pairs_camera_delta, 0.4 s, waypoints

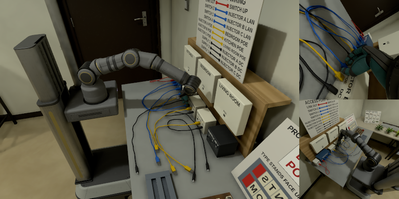R 206 19 1068, 20 79 58, -20 -55 81, 21, tips 12 22 104, 19 56 105, 5 56 106. Base. Camera 1455, -7 -81 -58

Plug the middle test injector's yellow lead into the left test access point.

position x=-50 y=-24 z=-52 rotation rx=+0.3 ry=+10.1 rz=+6.5 grip=-1 thumb thumb_x=+0 thumb_y=+1 thumb_z=+0 index index_x=+0 index_y=+0 index_z=+0 middle middle_x=+0 middle_y=+0 middle_z=+0 | base forward=+0 left=+0 turn_left=+0.0
